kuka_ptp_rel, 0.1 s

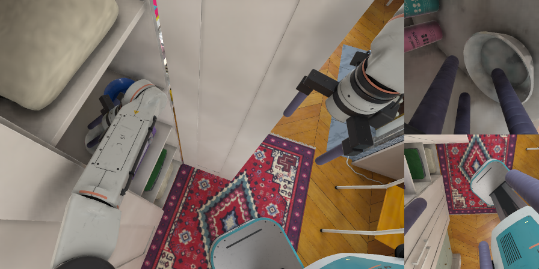R joints 152 28 69 100 105 117 -155, 432 -53 1362, 0 0 -100, 0 -100 0, 116. L joints 123 36 48 86 -68 -112 62, 724 415 1137, 20 71 -67, -19 -65 -74, 52. Torso joints 789. Camera 368 252 1779, 33 -19 -92, -42 -91 3

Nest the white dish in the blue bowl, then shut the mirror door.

L: PTP_REL {A1 -0.45, A2 0.00, A3 -0.34, A4 0.05, A5 -0.59, A6 0.74, A7 0.08}
